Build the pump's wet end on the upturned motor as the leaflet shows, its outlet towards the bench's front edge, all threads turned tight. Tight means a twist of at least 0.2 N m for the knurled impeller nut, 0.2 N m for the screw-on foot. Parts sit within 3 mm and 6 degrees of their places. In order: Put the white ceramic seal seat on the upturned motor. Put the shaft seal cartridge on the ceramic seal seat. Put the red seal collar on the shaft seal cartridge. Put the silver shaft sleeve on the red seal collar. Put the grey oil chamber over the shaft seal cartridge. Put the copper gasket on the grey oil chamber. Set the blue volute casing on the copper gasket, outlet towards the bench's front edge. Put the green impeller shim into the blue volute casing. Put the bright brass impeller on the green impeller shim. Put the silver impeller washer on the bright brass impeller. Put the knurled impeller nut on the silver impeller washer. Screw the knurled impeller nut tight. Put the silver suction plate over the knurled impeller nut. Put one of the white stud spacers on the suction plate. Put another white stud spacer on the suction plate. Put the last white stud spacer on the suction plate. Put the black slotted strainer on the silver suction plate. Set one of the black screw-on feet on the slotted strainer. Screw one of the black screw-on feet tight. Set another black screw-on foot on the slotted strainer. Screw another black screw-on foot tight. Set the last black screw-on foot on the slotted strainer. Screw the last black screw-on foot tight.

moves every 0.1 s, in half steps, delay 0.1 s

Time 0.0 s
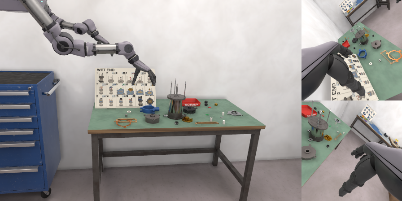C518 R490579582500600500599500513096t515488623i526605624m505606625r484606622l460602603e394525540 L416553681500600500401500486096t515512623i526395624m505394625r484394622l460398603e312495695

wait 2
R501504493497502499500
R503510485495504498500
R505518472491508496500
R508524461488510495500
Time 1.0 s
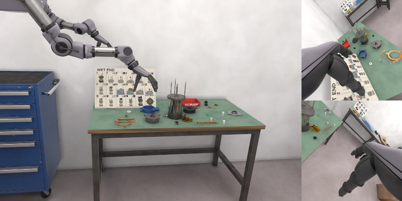C518 R493587569506599486600494503096t515488623i526605624m505606625r484606622l460602603e393526538 L416553681500600500401500486096t515512623i526395624m505394625r484394622l460398603e312495695

R512534414473514480500
R511532407471512480500
R511528403470510478500
R513524399468508474500
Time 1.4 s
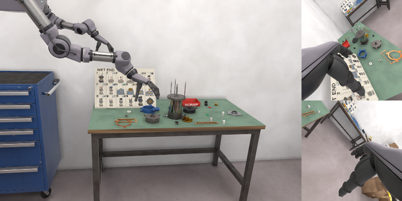C518 R496594550517593467598480495096t515488623i526605624m505606625r484606622l460602603e392528534 L416553681500600500401500486096t515512623i526395624m505394625r484394622l460398603e312495695

R512520400469502472500
R509514404469496472500
R509508413470490473500
R511502424472484474500
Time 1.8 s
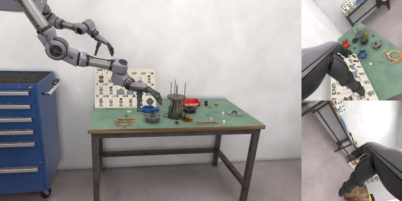C518 R500597529534579448592461501096t515488623i526605624m505606625r484606622l460602603e390530529 L416553681500600500401500486096t515512623i526395624m505394625r484394622l460398603e312495695

R514496442479476475500
R518492465486470478500
R524488489494462481500
R527486517504456486500
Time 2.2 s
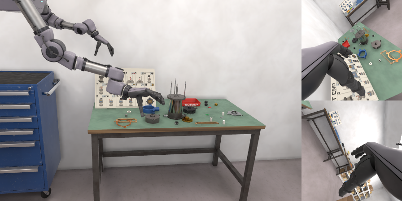C518 R504595519556564447582448523096t515488623i526605624m505606625r484606622l460602603e388532525 L416553681500600500401500486096t515512623i526395624m505394625r484394622l460398603e312495695

R522490540514452497500
R517490557523452508500
R509494563527456520500e504498498
R502496558529466528500
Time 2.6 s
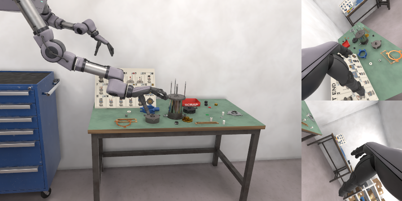C518 R509593528569569476571444543096t515488623i526605624m505606625r484606622l460602603e388532522 L416553681500600500401500486096t515512623i526395624m505394625r484394622l460398603e312495695

R493500554526474536500
R486502542524482539500
R483502527518490541500
R479502516514498542500
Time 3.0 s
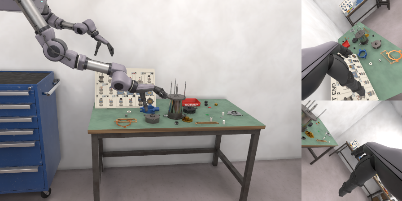C518 R506595540547588501578458547096t515488623i526605624m505606625r484606622l460602603e391530524 L416553681500600500401500486096t515512623i526395624m505394625r484394622l460398603e312495695

R479502507511506542500
R480502497508512539500
R481498490503516535500
R482496485499518532500
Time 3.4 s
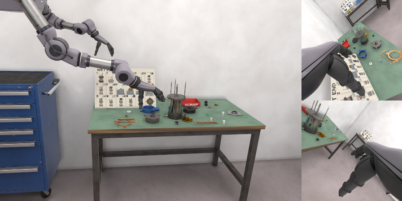C518 R500595540521598504590479539096t515488623i526605624m505606625r484606622l460602603e392530525 L416553681500600500401500486096t515512623i526395624m505394625r484394622l460398603e312495695

R481496483497518529500
R486494483496518523500
R490496485498516517500
R492496489499514514500
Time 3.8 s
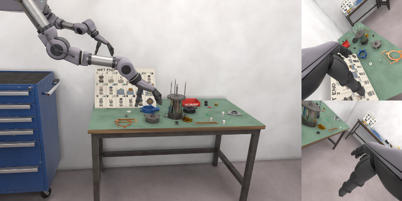C518 R497595537506600501596494528096t515488623i526605624m505606625r484606622l460602603e393529526 L416553681500600500401500486096t515512623i526395624m505394625r484394622l460398603e312495695

R494496489499510510500
R496496493498506505500
hold
R500500500
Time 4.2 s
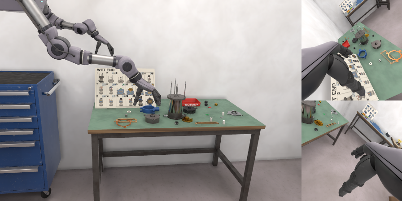C518 R495594535500600500597500522096t515488623i526605624m505606625r484606622l460602603e394529526 L416553681500600500401500486096t515512623i526395624m505394625r484394622l460398603e312495695

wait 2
B500499501
B501497506
B502494513
B502490521
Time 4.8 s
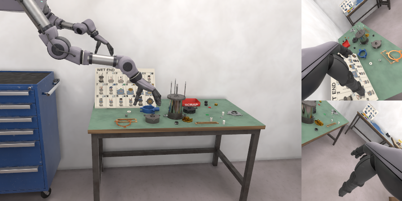C518 R496594536500600500597500524096t515488623i526605624m505606625r484606622l460602603e394529526 L415553681500600500401500485096t515512623i526395624m505394625r484394622l460398603e311495694

B503486529
B504483536
B506479543
B506476549
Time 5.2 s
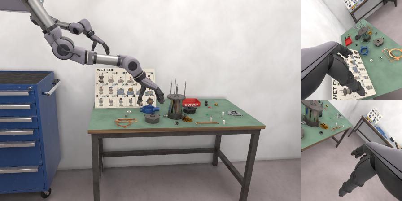C518 R501594544500600500595500532096t515488623i526605624m505606625r484606622l460602603e399529526 L408553682500600500403500477096t515512623i526395624m505394625r484394622l460398603e304495687

B507473556
B508470562
B510468568
B510466571
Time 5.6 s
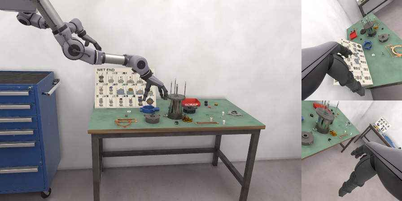C518 R507594561500600500588500547096t515488623i526605624m505606625r484606622l460602603e409529526 L393553682500600500408500461096t515512623i526395624m505394625r484394622l460398603e290495671

B511464575
B511461581
B512460584
B512459586
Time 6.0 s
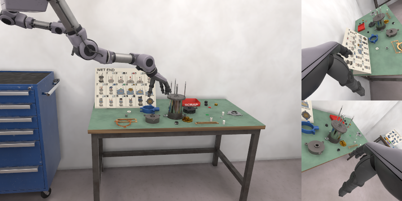C518 R511594588500600500574500568096t515488623i526605624m505606625r484606622l460602603e427529530 L370553676500600500420500439096t515512623i526395624m505394625r484394622l460398603e273494637

B513459587
B513458588
B513458589
B513458588
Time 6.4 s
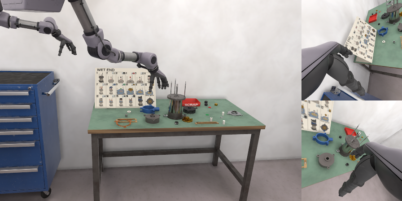C518 R509594612500600500557500582096t515488623i526605624m505606625r484606622l460602603e438529536 L353553667501600500436500424096t515512623i526395624m505394625r484394622l460398603e266494612

B513458588
B512459587
B512459586
B512461583
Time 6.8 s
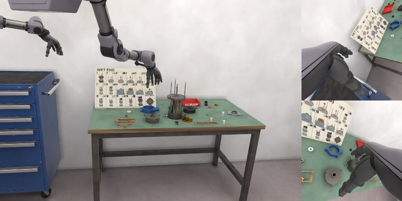C518 R501594638500600500535500594096t515488623i526605624m505606625r484606622l460602603e451529547 L335553653501600500457500410096t515512623i526395624m505394625r484394622l460398603e266494578

B512462579
B511464575
B509467569
B508470564
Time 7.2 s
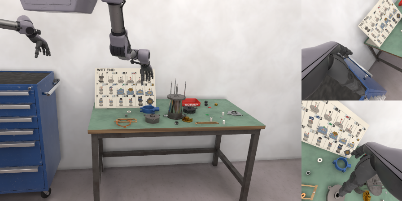C518 R488594659500600500513500599096t515488623i526605624m505606625r484606622l460602603e460529559 L324553636500600500478500403096t515512623i526395624m505394625r484394622l460398603e272494547

B507472558
B507475552
B506478547
B505482539
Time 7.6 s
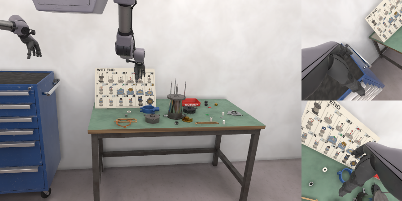C518 R475594673500600500496500600096t515488623i526605624m505606625r484606622l460602603e465529571 L317553622500600500495500400096t515512623i526395624m505394625r484394622l460398603e284495521

B504484532
B503487525
B502491517
B501496510
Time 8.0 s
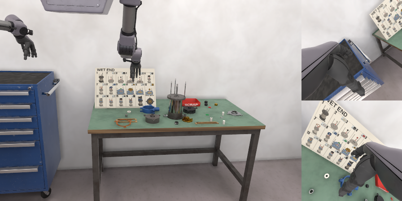C518 R469594678500600500488500599096t515488623i526605624m505606625r484606622l460602603e466529576 L315553615500600500503500400096t515512623i526395624m505394625r484394622l460398603e290495512

hold
hold
hold
hold
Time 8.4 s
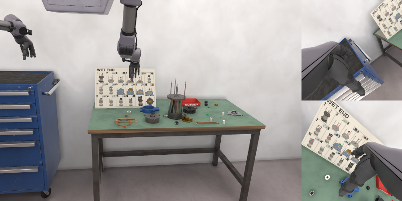C518 R468594679500600500487500599096t515488623i526605624m505606625r484606622l460602603e466529576 L314553614500600500504500400096t515512623i526395624m505394625r484394622l460398603e290495512

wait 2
Rr500499500
Rr502482501l501495503
Rr504452490l507468506
Rr505438461l512441488
Rr503456449l511444462
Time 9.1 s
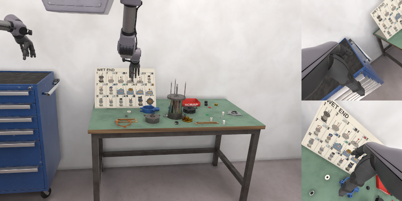C518 R468594679500600500487500599096t515488623i526605624m505606625r486585622l462593607e466529576 L314553614500600500504500400096t515512623i526395624m505394625r484394622l460398603e290495512

Rr501482461l505469452
Rr500497480
Rr500500492l500500490
R498500501t500501500i500499500m500499500r500500495l500500496 L501498502
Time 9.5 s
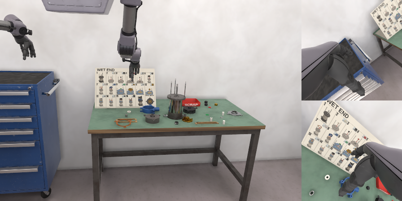C518 R468594679500600500487500599096t515488623i526605624m505606625r489540570l473537562e466529576 L314553614500600500504500400096t515512623i526395624m505394625r484394622l460398603e290495512

R491500505500498500500t500504501i500496501m500495500 L512480523
R485500510t500508501i499493501m500492500 L526458547
R488500511499498498500t500510501i499490501m500490500 L540440569
Rt500511500i499489500m500489500 L542432577
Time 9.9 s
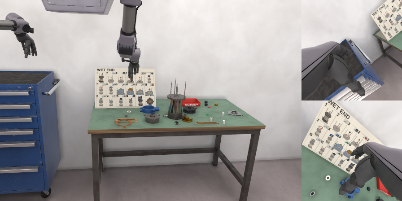C518 R466594679500600500486500599095t515492624i525601625m505602625r489540566l473537559e466528577 L317549619500600500504500400096t515512623i526395624m505394625r484394622l460398603e296504515

Rt500511500i499490500m500489500 L546426580
Rt500511500i499490500m500489500 L547426582
Rt500511500i499490500m500489500 L544428581
Rt500511500i499489500m500489500 L544428581
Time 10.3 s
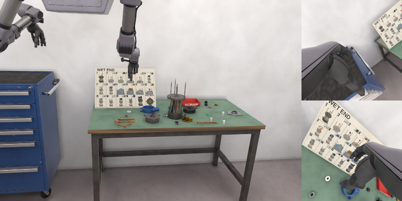C518 R466594680501600500486500599067t515506624i524588626m505588625r489540566l473537559e465527578 L326535635501600500504500400096t515512623i526395624m505394625r484394622l460398603e319527540

Rt500511500i499490500m500489500 L546426580
Rt500509499i500497499m500496499r500500499 L546426580
Rt500498500i500499500m500499500r500500499 L543430579
Rt500499500i500497500m500498500r500501500 L544428581
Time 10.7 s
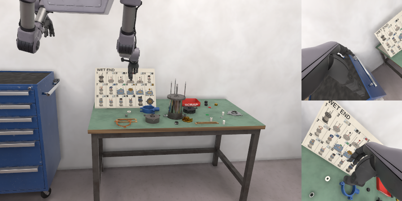C518 R466594680501600500486500599042t515519624i523576626m505576625r489540566l473537559e465527578 L335520651501600500503500400096t515512623i526395624m505394625r484394622l460398603e342527570

Rt500501500r500500501 L541436571
Rt501517497i499492498m500493498r500500499l500501499 L532450555
Rt500501500i500499500m500499500r500499500l500501500 L516474530
Rt500499500 L507490512
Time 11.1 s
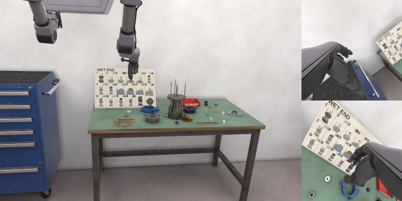C518 R466594680501600500486500599031t516525623i523571625m505572624r489540566l473538559e465527578 L343506667500600500503500400096t515512623i526395624m505394625r484394622l460398603e357515590

Rt499494502r500500501l500500501
hold
hold
R500504500 L497504499
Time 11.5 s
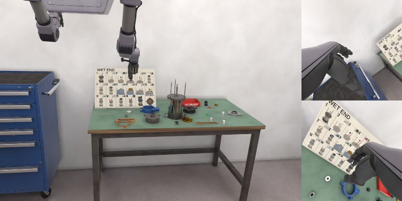C518 R466594680500600500486500599038t515520625i523573626m505573625r489540566l473538560e465527578 L344506667500600500504500400096t515512623i526395624m505394625r484394622l460398603e358515590

R500512500e501514497 L498512501e500514500
R500524500e501528497 L500524500e501526502
R500536500e501540497 L502536499e501536502
R500544500e502544499 L500544500e500544500
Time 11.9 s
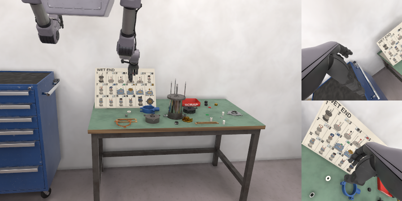C518 R466598680500600500486500599038t515520625i523573626m505573625r489540566l473538560e465530578 L343509667500600500504500400096t515512623i526395624m505394625r484394622l460398603e357518590

R500552500e500546500 L500552500e501548497
R500558500e501546502 L500558500e501552493
R500552500e500544500 L499552498e500548496
R500546500e502546499 L500546500e499546498
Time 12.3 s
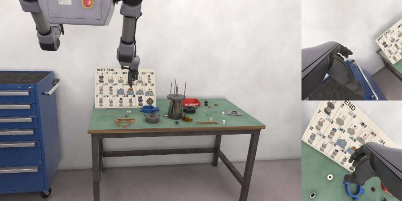C518 R466609680500600500486500599038t515520625i523573626m505573625r489540566l473538560e465539579 L343520667500600500504500400096t515512623i526395624m505394625r484394622l460398603e358528590

R500544500e502546499 L500546500e500546500
R500548500e502546499 L500548500e502546499
R500544500e502546499 L500544500e500544500
R500542500e501544497 L500542500e501542502
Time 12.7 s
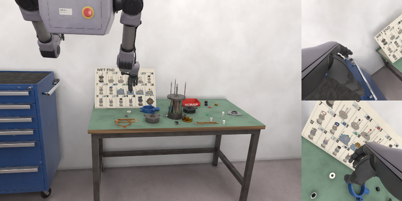C518 R466619680500600500486500599038t515520625i523573626m505573625r489540566l473538560e465548579 L343530667500600500504500400096t515512623i526395624m505394625r484394622l460398603e358538589

R500546500e502546499 L500546500e500544500
R499546498e500544500 L500546500e500544500
R500542500e500546500 L500542500e501544502
R499544503e500546500 L500544500e500544500
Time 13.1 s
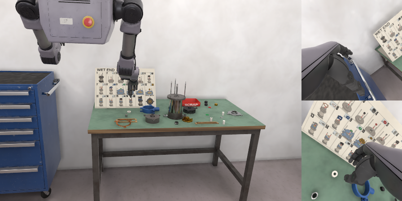C518 R466628680500600500486500599038t515520625i523573626m505573625r489540566l473538560e465557579 L343539667500600500504500400096t515512623i526395624m505394625r484394622l460398603e358547589

R500544500e502546499 L500544500e500544500
R500546500e502546499 L500548500e500546500
R500544500e501546497 L500544500e500544500
R500544500e502544499 L500544500e500544500
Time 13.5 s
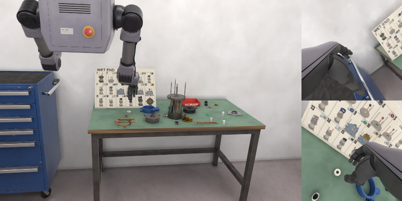C518 R466637680500600500486500599038t515520625i523573626m505573625r489540566l473538560e465567579 L343548667500600500504500400096t515512623i526395624m505394625r484394622l460398603e358556589

R500544500e501546497 L500542500e500544500
R500542500e501546497 L500540500e501542502
R500538500e500548496 L500536500e500540504
R500528500e500540496 L500528500e501532506
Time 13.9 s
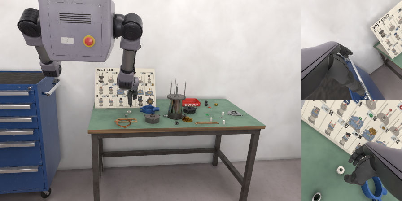C518 R466646680500600500486500599038t515520625i523573626m505573625r489540566l473538560e465576579 L343557667500600500504500400096t515512623i526395624m505394625r484394622l460398603e358565590

R500516500e501524497 L500516500e500520504
hold
hold
L500502500
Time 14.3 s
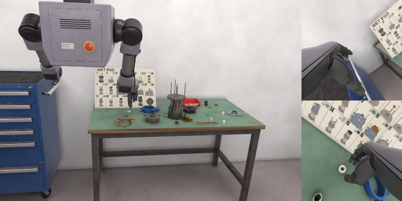C518 R466648680500600500486500599038t515520625i523573626m505573625r489540566l473538560e465582578 L344560667500600500504500400096t515512623i526395624m505394625r484394622l460398603e358570591

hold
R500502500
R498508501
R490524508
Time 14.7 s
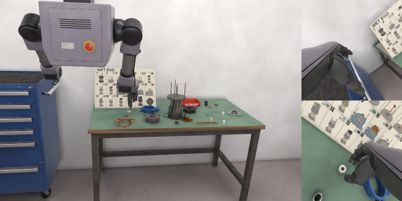C518 R465649680500600500486500599038t515520625i523573626m505573625r489540566l473538560e465582578 L344560667500600500504500400096t515512623i526395624m505394625r484394622l460398603e358570590

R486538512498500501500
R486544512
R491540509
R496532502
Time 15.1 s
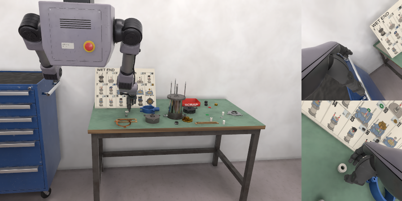C518 R463657682500600499486501599038t515520625i523573626m505573625r489540566l473538560e464577585 L344560667500600500504500400096t515512623i526395624m505394625r484394622l460398603e358570590

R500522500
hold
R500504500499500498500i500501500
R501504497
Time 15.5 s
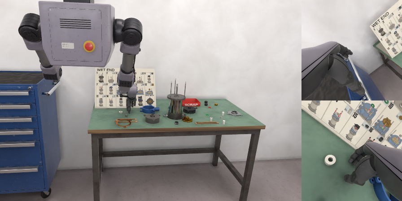C518 R463659683500600499486501599037t515520625i523572625m505573625r489540566l473538560e464576587 L344560667500600500504500400096t515512623i526395624m505394625r484394622l460398603e358570590

Rt500500499i500502500
R501498497i500503500
R501480497500500500500
R499462498503500501500
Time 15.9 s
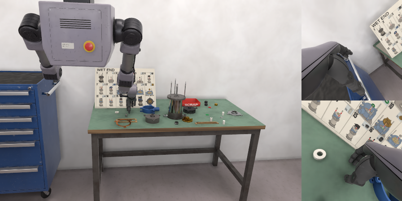C518 R463659682501600499486501599038t515520624i523574625m505573625r489540566l473538560e464576587 L344560667500600500504500400096t515512623i526395624m505394625r484394622l460398603e358570590

R499450498i500499500
R501450497
R501450502
R501460502
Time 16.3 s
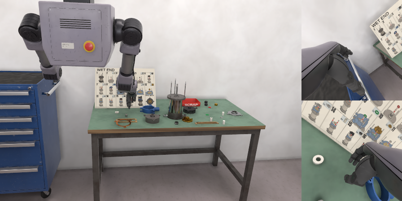C518 R463649682500600500486500599038t515520624i523573625m505573625r489540566l473538560e464580581 L343560667500600500504500400096t515512623i526395624m505394625r484394622l460398603e357570590

R500476500
hold
hold
hold
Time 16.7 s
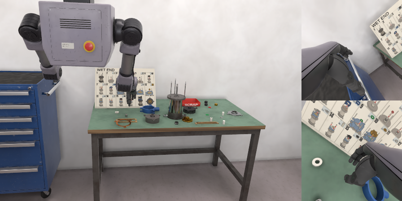C518 R463645682500600500486500599038t515520624i523573625m505573625r489540566l473538560e463581580 L343560667500600500504500400096t515512623i526395624m505394625r484394622l460398603e357570590

B500502500
B500512502
B499525505
B498533506
B498530505
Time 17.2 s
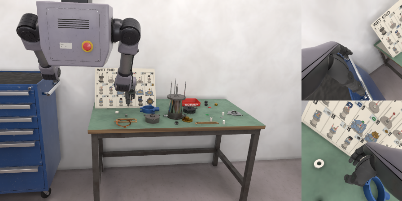C518 R459645682500600500485500599038t515520624i523573625m505573625r489540566l473538560e459581580 L339560667500600500504500400096t515512623i526395624m505394625r484394622l460398603e353570590

hold
hold
hold
R503500501
